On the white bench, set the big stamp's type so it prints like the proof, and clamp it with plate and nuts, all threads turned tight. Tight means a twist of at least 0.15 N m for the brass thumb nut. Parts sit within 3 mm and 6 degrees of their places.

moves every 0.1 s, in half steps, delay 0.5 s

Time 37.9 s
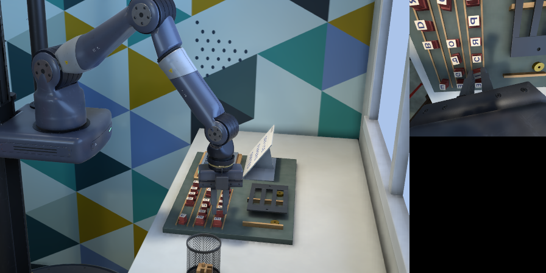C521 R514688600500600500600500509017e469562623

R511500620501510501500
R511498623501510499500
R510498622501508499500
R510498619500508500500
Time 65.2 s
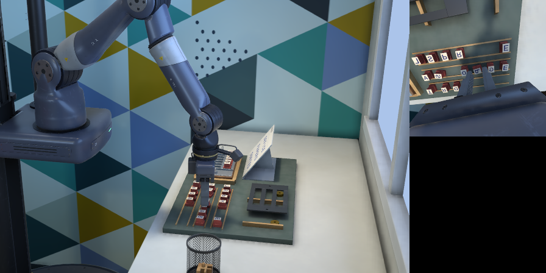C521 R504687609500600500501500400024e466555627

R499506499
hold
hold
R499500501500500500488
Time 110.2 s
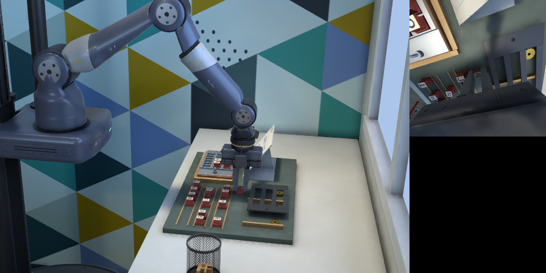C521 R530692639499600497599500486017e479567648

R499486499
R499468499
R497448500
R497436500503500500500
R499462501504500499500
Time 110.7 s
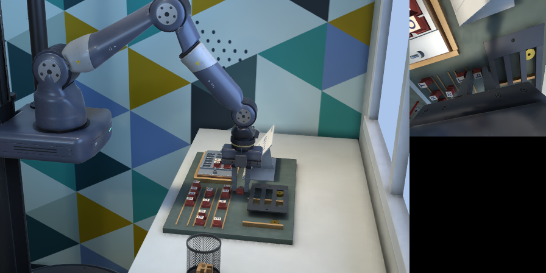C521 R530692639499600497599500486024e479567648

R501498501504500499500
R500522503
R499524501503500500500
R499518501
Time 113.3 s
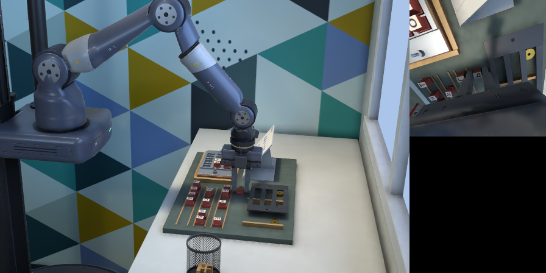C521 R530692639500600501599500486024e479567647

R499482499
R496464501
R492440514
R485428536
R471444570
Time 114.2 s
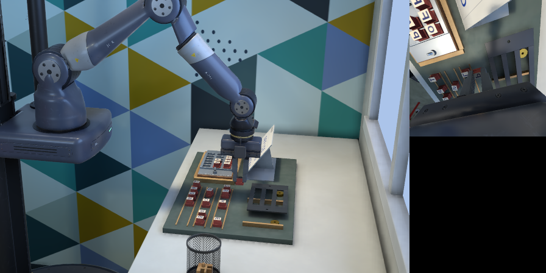C521 R529683642500600501599500486017e476561648

R465506578
R476514550
R488520524500500500500
R494520509
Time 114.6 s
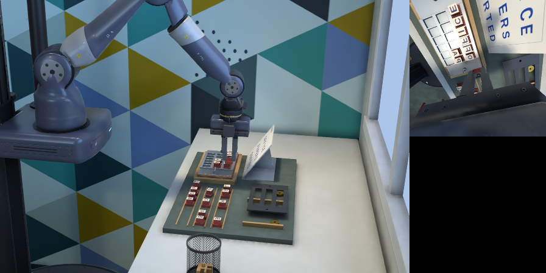C521 R520677663500600500599500486017e470552659

R499514501
R499508499
R499504499
hold
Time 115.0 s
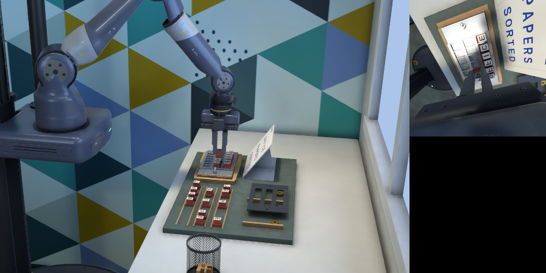C521 R514679677500600500599500486017e468550670

R499500499
R499500499
hold
hold
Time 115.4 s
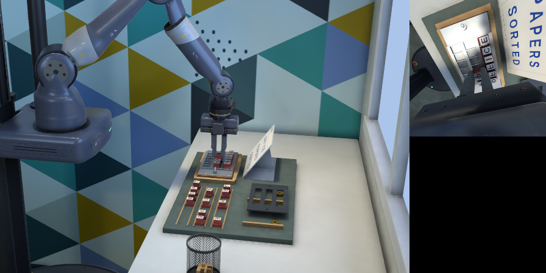C521 R514682678500600500599500486017e469552671

hold
hold
R499500499
R499504499
R499508499
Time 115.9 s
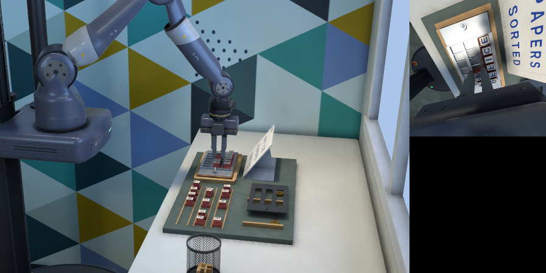C521 R514683678500600500599500486017e470553671

R499508499
R499498499
hold
hold
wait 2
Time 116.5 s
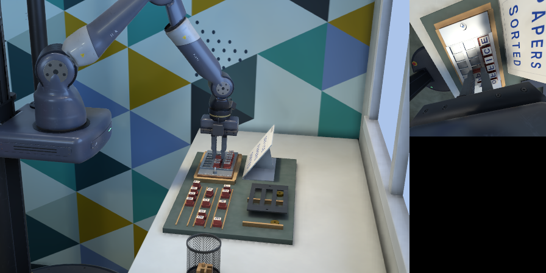C521 R514683678500600500599500486017e470553671

hold
R499496499
R499494499
R499492499
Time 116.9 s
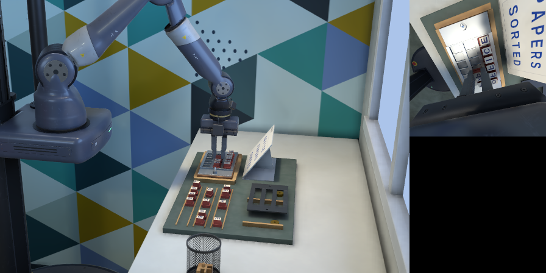C521 R514683678500600500599500486017e470553671

hold
R499496499
hold
hold
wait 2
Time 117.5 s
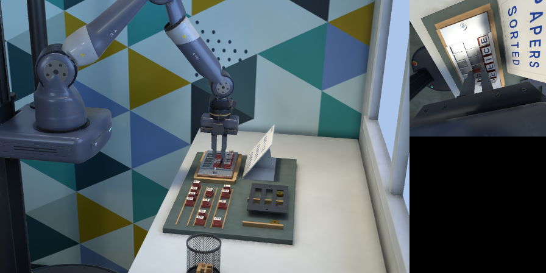C521 R514682678500600500599500486017e469553671

R497500497494500500500
R496502496489500503500
R497502497489500503500
R497500497492500500500
R497500497494500500500
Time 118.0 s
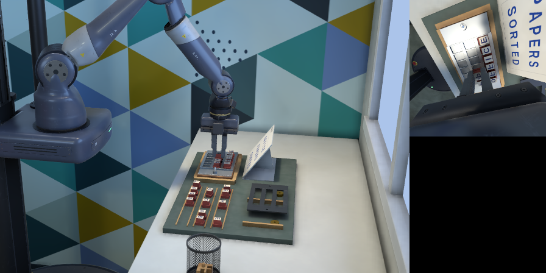C521 R514682678500600500599500486017e469552671

R499500499497500500500
R499500499497500500500
hold
hold
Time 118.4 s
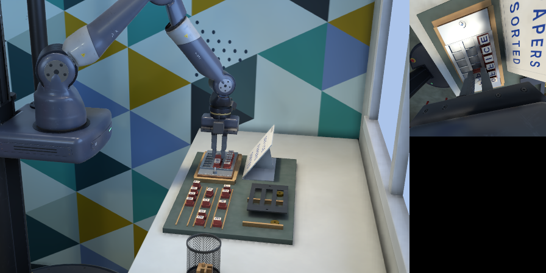C521 R514683678498600494599501486017e470553673

hold
hold
R499486496
R501474490
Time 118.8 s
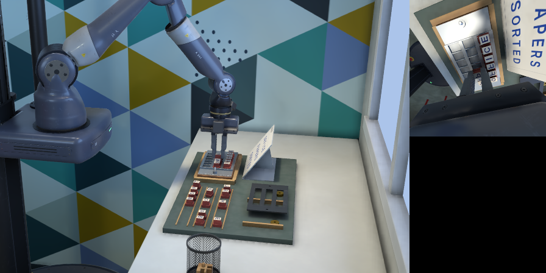C521 R514683678498600491599500486017e470554674

R514478466
R525492438497500500500
R539500412496500501500
R546502396494500500500
R548504391
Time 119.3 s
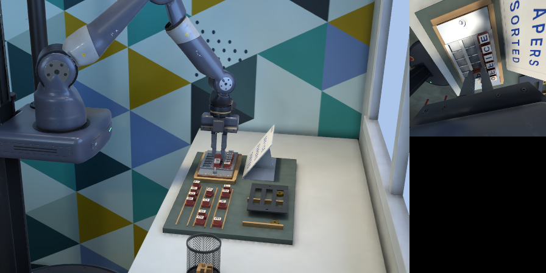C521 R514681677499600491599500486017e469553674

R544510395496500499500
R532528422494500500500
R518546453
R507544482
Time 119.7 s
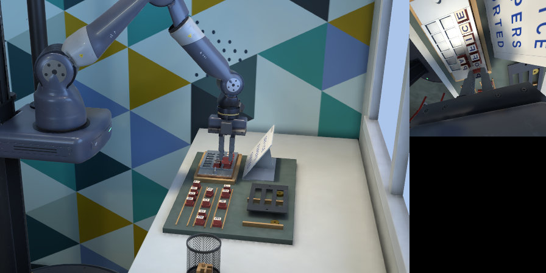C521 R521679662498599489599501486017e471553667

R501530496
R497518500
R499508501
hold
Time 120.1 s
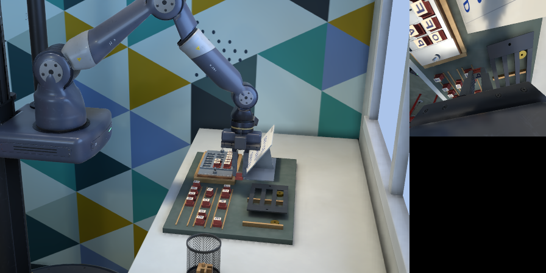C521 R529684643497599486599501486017e476560655

hold
hold
R497502500
R499504499
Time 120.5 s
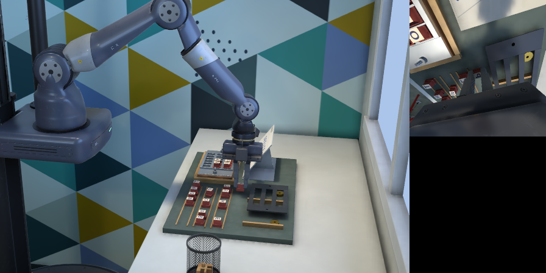C521 R530690641498599485599500486017e479566654

R499504499
R499502499
R497502500
R497502500
R497504500
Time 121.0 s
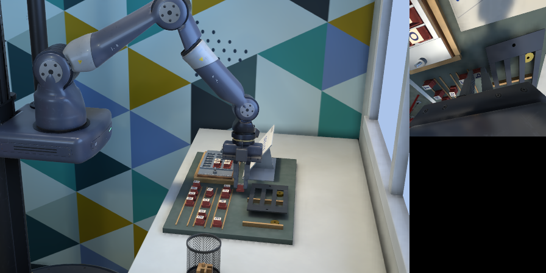C521 R530691642498599485599500486017e479566654

R499498499
hold
R497498500
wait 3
R499498499500500500510
R499498499500500500507
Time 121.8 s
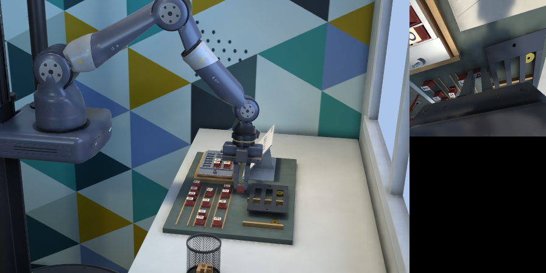C521 R530692641498599485599500486017e480567654

hold
hold
R497496500
R497484500
R499466501
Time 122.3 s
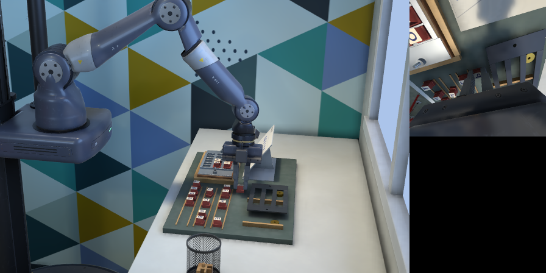C521 R530692642498599485599500486019e479567654

R499448501504500499500
R499440501510500498500
R500466500520500497500
R500502500523500497500
R500524500516500498500
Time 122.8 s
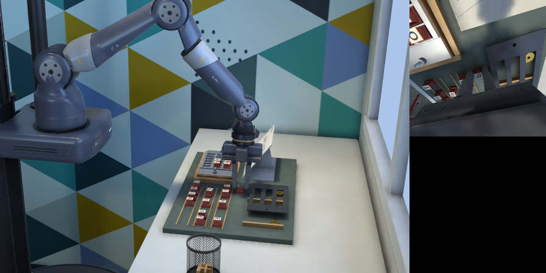C521 R530690642498599485599500486024e479566654

R500524500
R497518500
R497512500
R497506500
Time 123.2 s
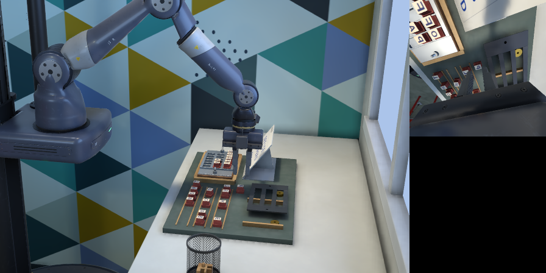C521 R530680642499600493599500486024e475559652

R499502499
hold
R497500500
hold
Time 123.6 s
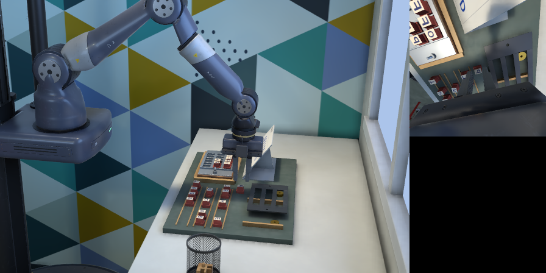C521 R530685642500600500599500486024e476562649

hold
hold
R499506496
R497514492
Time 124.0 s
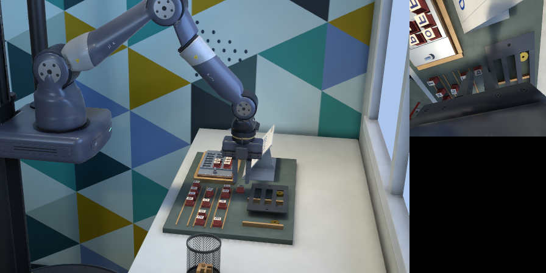C521 R530687642500600500599500486024e477563649

R497520494
R497520497
R499514499
R499506499
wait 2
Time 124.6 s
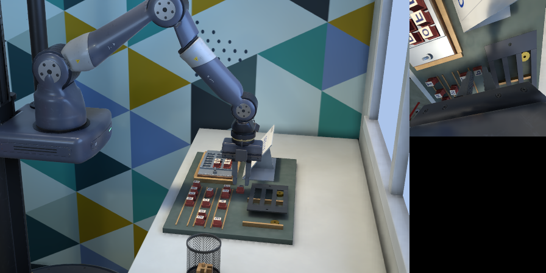C521 R530688641500600500599500486024e477564649

R497498500500500500488
hold
hold
hold
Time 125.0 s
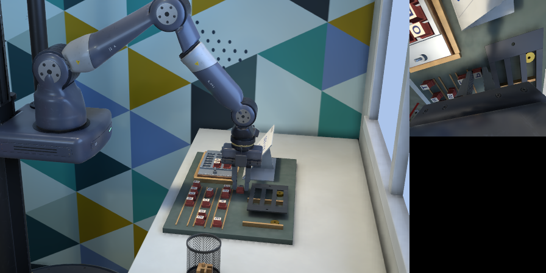C521 R530692641500600500599500486024e479567648

hold
hold
R499484499
R499464501
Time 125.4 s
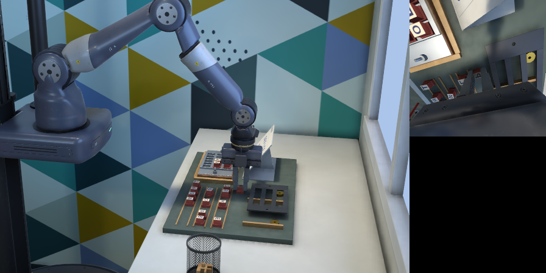C521 R530692641500600500599500486017e479567648

R492440514
R483430534
R471444567
R460470592
R453488608
R452496604
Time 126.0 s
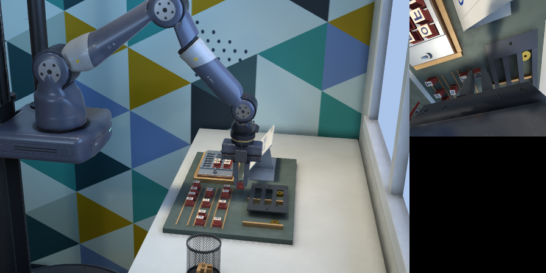C521 R530687641500600500599500486017e477564649

R459502591
R467506574
R478514545
R487520521501502499500
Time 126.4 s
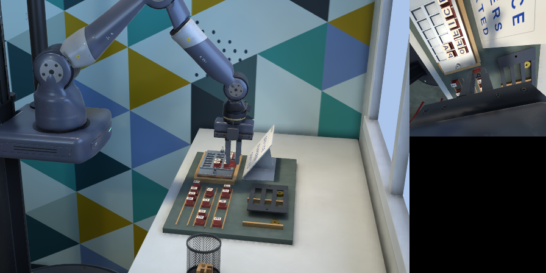C521 R523677658500600499599500486017e471553657

R494520506
R499514501
R499508499
hold
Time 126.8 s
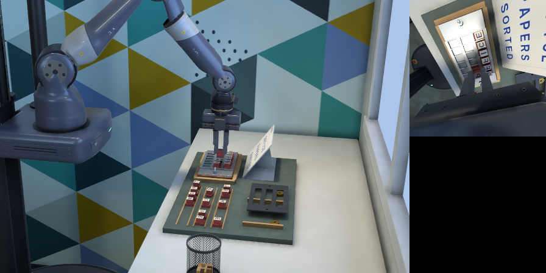C521 R515678676500600499599500486017e468550669

R499500499
R499500499
R499500499
hold
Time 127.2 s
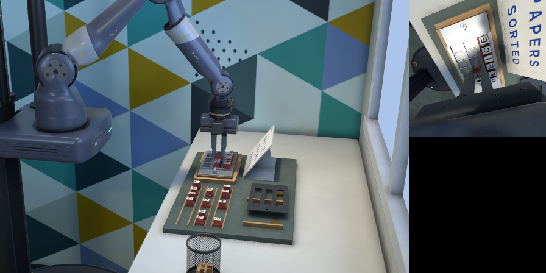C521 R514682678500600500599500485017e469552671

hold
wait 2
R499502499
R500506497500498500500
R500506497
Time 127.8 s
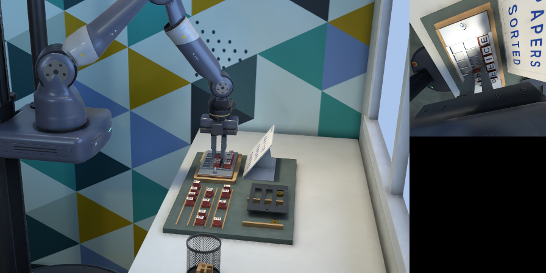C521 R514683678500600500599500485017e470553671

R499498499500500500500
hold
hold
hold
hold
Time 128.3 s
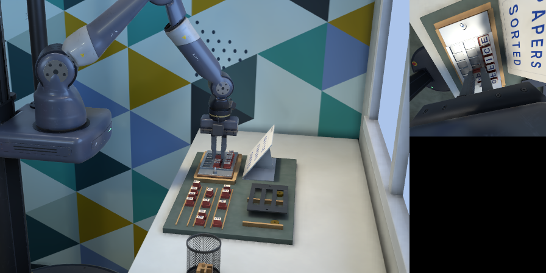C521 R514683678500600500599500486017e470553671

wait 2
R499496496
R499494496
R499494499
R497494500
hold
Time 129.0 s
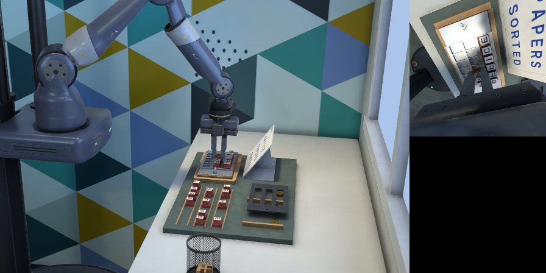C521 R514683678500600500599500486017e470553671

hold
R499498499
hold
hold
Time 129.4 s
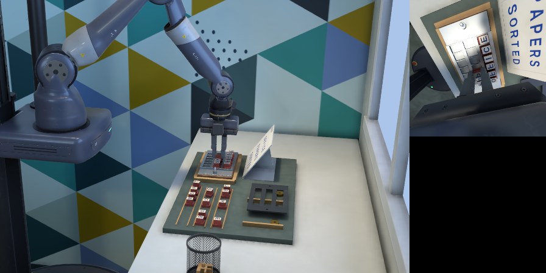C521 R514682678500600500599500486017e469553671

R499502499
R499504499
R499508499497500500500
R499508499
R499508499
hold
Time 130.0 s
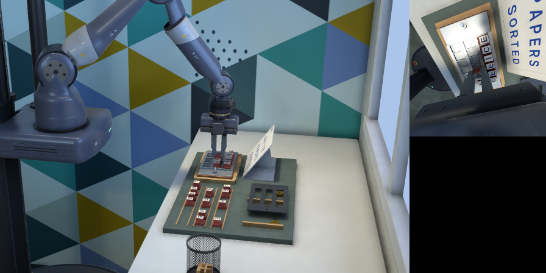C521 R514682678500600500599500486017e469552671

R499498499
R497498497
hold
hold
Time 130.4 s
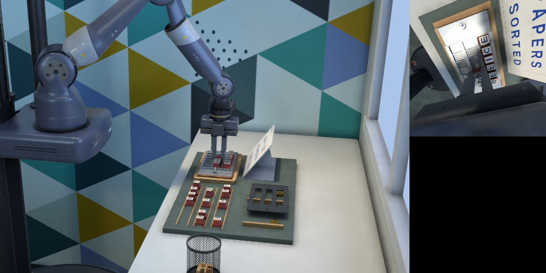C521 R514684678500600499599500486017e470553671

hold
hold
hold
R496500496
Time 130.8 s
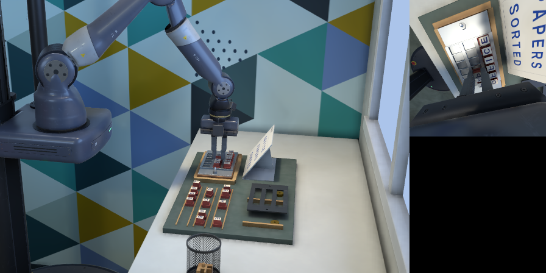C521 R514684678500600499599500486017e470554671

hold
R496502496
hold
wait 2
R497502497
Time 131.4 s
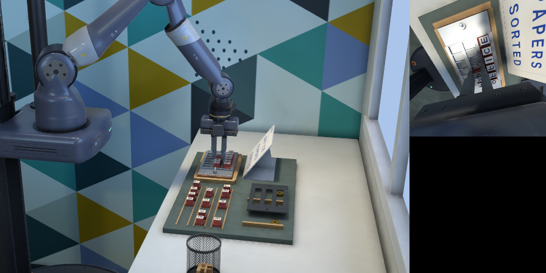C521 R514684678500600499599500486017e470553671

R499502499
hold
R499502499
R499504499
hold
R497504497
R497504497
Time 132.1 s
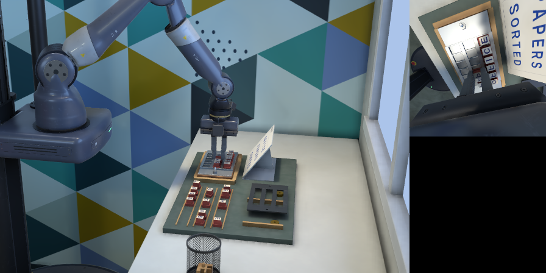C521 R514684678500600499599500486017e470554671

R499504499
R499504499
hold
hold
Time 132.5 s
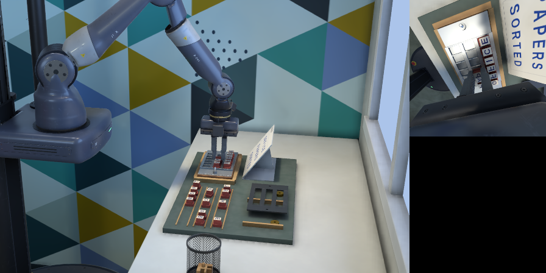C521 R514684678500600499599500486017e470554672

R499502499501500501500
hold
R496502499
R497502500
R499504501
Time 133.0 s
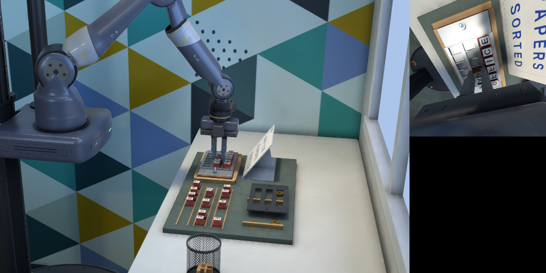C521 R514685678500600499599500486017e471554672

hold
R499502499500500500500
R499502496
hold
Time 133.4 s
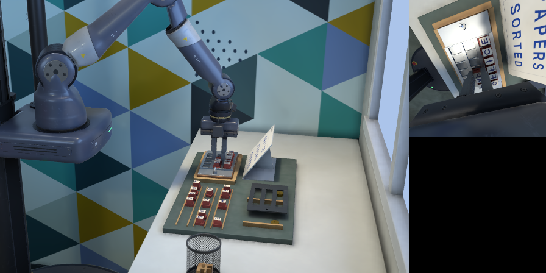C521 R514685678499600499599501486017e471554671

R496502499
R494502497
R493502496
R493502499
R493504499
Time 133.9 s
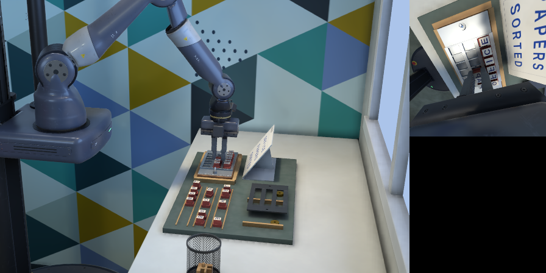C521 R514685678499600499599501486017e471554672

hold
R496502501
R499502501
hold
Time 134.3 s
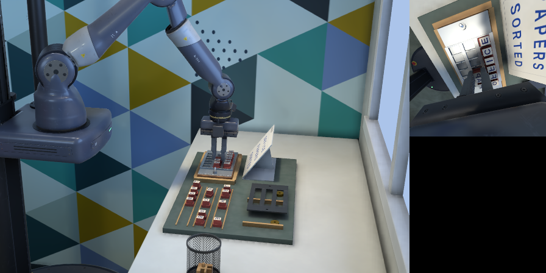C521 R514685678499600499599500486017e471554671

R501504501
R503504503
R504502501
R503502497
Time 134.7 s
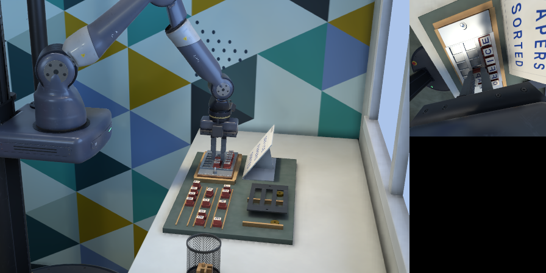C521 R514685679499600499599501486017e470554672

hold
R499502499
hold
hold
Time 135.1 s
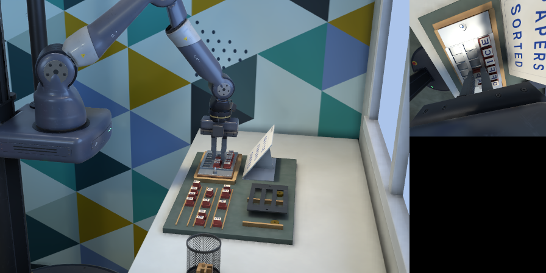C521 R514685679499600499599501486017e471554672

R499504499500498500500
hold
R499502499
hold
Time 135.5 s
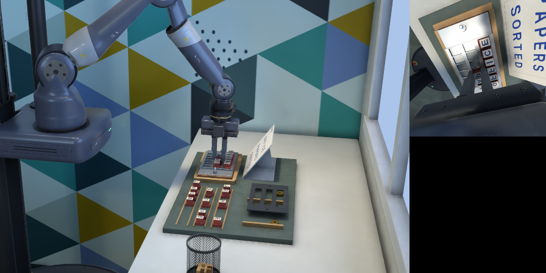C521 R514685679499600499599501486017e471555672

R499498499
R499500499
R499502499
R499504499
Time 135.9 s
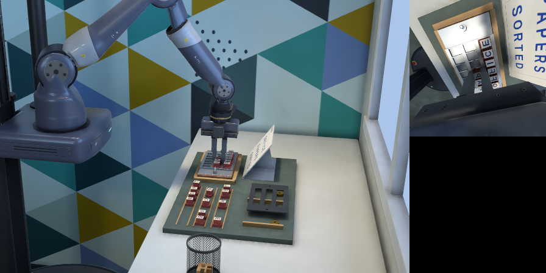C521 R514685679499600499599501487017e471555672

hold
R499502499
R499504499
R499506499
R499504499
R499504499500500503500
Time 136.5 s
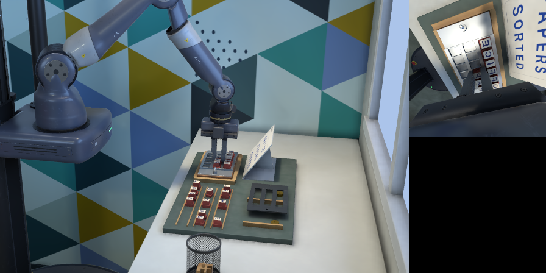C521 R514686679499600499599501487017e471555672

hold
R497502500500500500500
hold
hold
R499498499
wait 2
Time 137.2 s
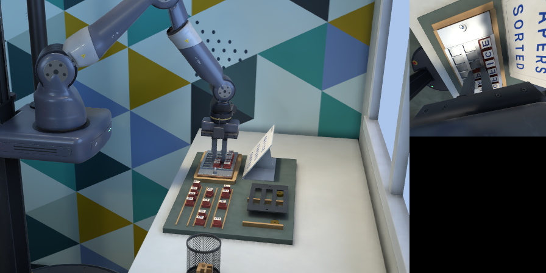C521 R514686679498600499599502487017e472556672

hold
hold
R499498499500500500510
R499498499500500500504
hold
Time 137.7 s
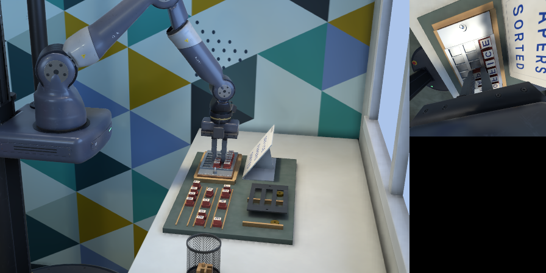C521 R514686679498600499599502487017e471556672

hold
R499492499
R499476499
R496462484501500499505
R491456455501502499500
R488462421
